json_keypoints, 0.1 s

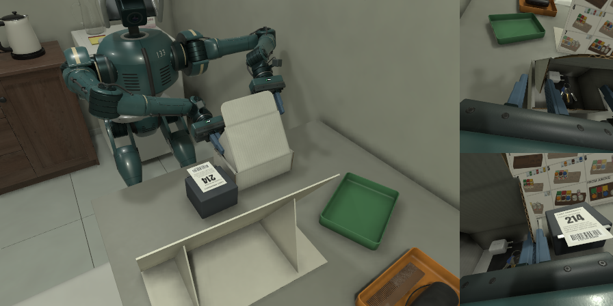R 530 98 107, 97 2 -25, 1 -100 -1, 2. L 505 312 171, 80 -12 -59, -15 -99 1, 31. Base. Camera 1196 -251 681, -69 38 -62, 49 87 0
{"right": {"points": [413.5, 96.0, 137.0, 529.6, 109.0, 107.5, 529.9, 86.9, 107.3]}, "left": {"points": [408.9, 326.6, 241.3, 501.3, 286.2, 171.3, 508.8, 337.1, 170.8]}, "base": [0.0, 0.0, 0.000]}

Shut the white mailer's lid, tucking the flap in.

{"right": {"points": [413.9, 95.9, 135.9, 529.4, 107.5, 104.2, 529.7, 87.5, 104.0]}, "left": {"points": [421.9, 358.7, 261.8, 505.5, 301.4, 191.1, 523.3, 358.2, 191.1]}, "base": [0.0, 0.2, 0.000]}
